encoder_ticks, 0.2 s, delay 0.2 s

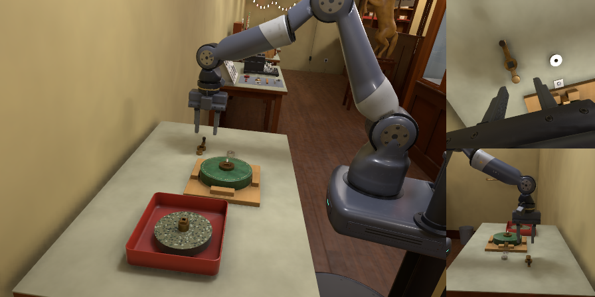R joints -2 41 73 1 66 -100, 572 16 83, 0 1 -100, -98 -19 0, 46. Torso joints 481. Base. Camera 278 889 440, 24 -88 -41, -95 -29 8
2031,2512,2881,2055,2796,911,46,481,0,0,2048

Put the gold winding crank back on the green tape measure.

2059,2561,2846,2051,2779,884,46,481,0,0,2048
